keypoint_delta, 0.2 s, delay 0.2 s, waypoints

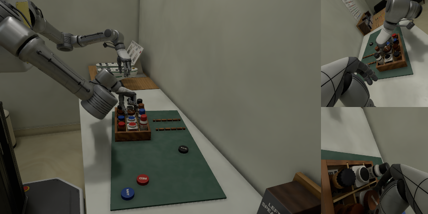R -125 549 1082, 28 91 -31, 74 0 67, 26, tips 14 21 134, 16 78 135, 7 48 68, -11 47 60. L -210 425 1369, 0 100 0, -64 0 77, 60, tips 12 -13 134, 26 -89 136, 7 -89 135, -11 -44 71. Base. Camera 636, 3 43 90, 100 -7 0

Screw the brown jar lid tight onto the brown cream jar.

R500500500496500496503500502t500499499i500501500m500500500r500500500 L500500500497500503504500497t500500500i500500500m500500500r500500500 B500501500
